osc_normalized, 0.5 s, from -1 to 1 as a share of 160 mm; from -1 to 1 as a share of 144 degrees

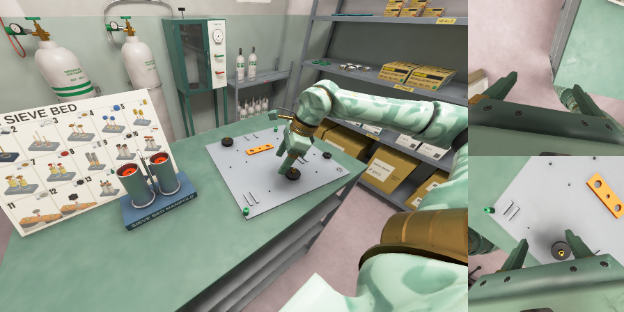R 410 -399 97, 17 20 -97, 75 -66 -1, 75. L 409 406 232, 0 0 -100, 0 -100 0, 110. Base. Head -34 40. Camera 162 -48 459, 63 -43 -65, -56 -83 0

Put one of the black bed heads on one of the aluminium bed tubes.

[-0.084, -0.291, -0.101, -0.012, 0.009, 0.003, -0.36, 0.000, 0.000, 0.000, 0.000, 0.000, 0.000, -1.00, 0.000, 0.000, 0.000, 0.000, 0.000]
